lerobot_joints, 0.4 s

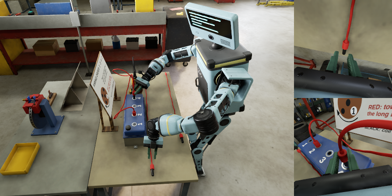R joints 71 34 -73 100 -146 30 33, 581 -25 209, 65 65 -40, 71 -70 1, 22. L joints 105 55 -123 94 -115 72 -46, 479 458 90, 10 42 -90, -99 9 -7, 25. Torso joints 498. Base. Camera 524 1100 1083, -3 -77 -64, -100 5 -1
{"right_j1.pos": 70.7, "right_j2.pos": 34.2, "right_j3.pos": -73.1, "right_j4.pos": 99.8, "right_j5.pos": -146.2, "right_j6.pos": 30.3, "right_j7.pos": 32.8, "right_grip.pos": 20, "left_j1.pos": 105.1, "left_j2.pos": 55.5, "left_j3.pos": -122.5, "left_j4.pos": 94.1, "left_j5.pos": -114.8, "left_j6.pos": 72.4, "left_j7.pos": -45.9, "left_grip.pos": 23, "t1.pos": 497.8, "forward.pos": 0.0, "left.pos": 0.0, "turn_left.pos": 0.0}

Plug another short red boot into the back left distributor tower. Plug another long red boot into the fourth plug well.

{"right_j1.pos": 70.0, "right_j2.pos": 34.1, "right_j3.pos": -73.1, "right_j4.pos": 99.4, "right_j5.pos": -146.7, "right_j6.pos": 30.0, "right_j7.pos": 32.7, "right_grip.pos": 1, "left_j1.pos": 105.1, "left_j2.pos": 55.5, "left_j3.pos": -122.5, "left_j4.pos": 94.0, "left_j5.pos": -114.8, "left_j6.pos": 72.4, "left_j7.pos": -45.9, "left_grip.pos": 23, "t1.pos": 497.8, "forward.pos": 0.0, "left.pos": 0.0, "turn_left.pos": 0.0}
